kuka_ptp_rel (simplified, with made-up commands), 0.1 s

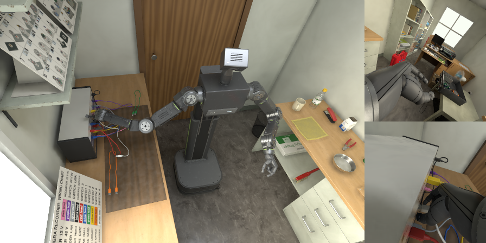R joints 22 51 117 57 -70 -60 83, -91 -819 128, -2 -44 -90, -100 6 0, 14, tips 14 20 105, 12 58 105, 5 37 60, -8 34 55, -18 33 49. L joints -1 47 -22 128 3 -43 125, 502 180 202, 56 -74 -37, -76 -64 11, 13, tips 13 -21 104, 13 -57 105, 5 -36 63, -8 -34 55, -18 -33 50. Torso joints 809. Base. Camera 944 -486 1282, -63 18 -76, 19 98 8

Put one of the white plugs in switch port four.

R: PTP_REL {A1 0.87, A2 -1.47, A3 -0.17, A4 2.77, A5 1.08, A6 1.01, A7 -0.83}
R: GRIP(14.1)
R: SET_middle({middle_x 0.0, middle_y 0.0, middle_z 1.1})
R: SET_ring({ring_x 0.1, ring_y -0.4, ring_z 1.1})
L: GRIP(13.3)
